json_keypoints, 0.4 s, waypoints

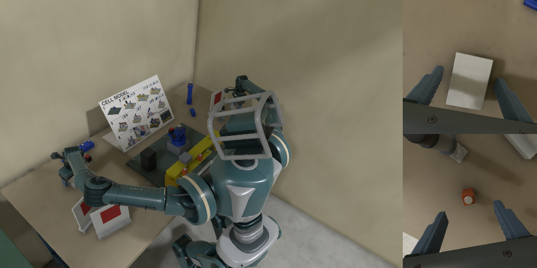R 549 -539 75, -1 -1 -100, 91 -41 0, 68. L 591 501 29, 27 13 -96, 42 -91 0, 76. Base. Camera -337 567 1029, 55 -51 -65, -62 -78 9
{"right": {"points": [549.8, -537.9, 195.4, 508.7, -520.6, 75.6, 589.2, -556.7, 75.3]}, "left": {"points": [558.7, 485.7, 143.8, 610.8, 457.0, 29.0, 570.8, 544.4, 29.3]}, "base": [0.0, 0.0, 0.000]}

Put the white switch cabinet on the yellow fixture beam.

{"right": {"points": [549.8, -538.0, 195.4, 508.7, -520.7, 75.5, 589.2, -556.8, 75.2]}, "left": {"points": [558.6, 485.6, 137.5, 610.6, 457.0, 22.7, 570.6, 544.4, 23.0]}, "base": [0.0, -0.1, 0.000]}
